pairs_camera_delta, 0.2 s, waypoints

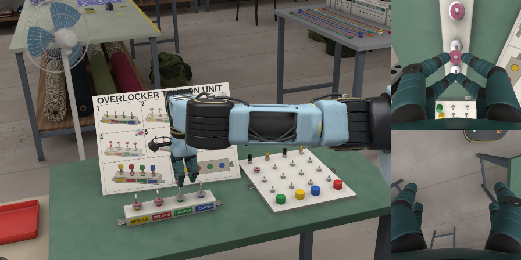R 854 -81 1221, 5 91 42, -100 4 5, 112, tips 19 -66 131, 19 66 131, -19 66 131, -19 -66 131. L -26 130 1299, 6 90 43, -26 -40 88, 15, tips 19 15 131, 19 -16 131, -19 -6 130, -19 6 130. Base. Camera 770, -5 -90 -42

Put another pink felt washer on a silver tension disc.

R: position x=+1 y=+0 z=+0 rotation rx=+0.1 ry=+0.0 rz=+0.0 | L: position x=+1 y=+9 z=+5 rotation rx=+0.0 ry=+0.4 rz=+0.2 grip=-15 thumb thumb_x=+0 thumb_y=-5 thumb_z=-2 index index_x=+0 index_y=+8 index_z=-3 middle middle_x=+0 middle_y=+4 middle_z=-2 ring ring_x=+0 ring_y=-4 ring_z=-2 | base forward=+0 left=+0 turn_left=+0.0
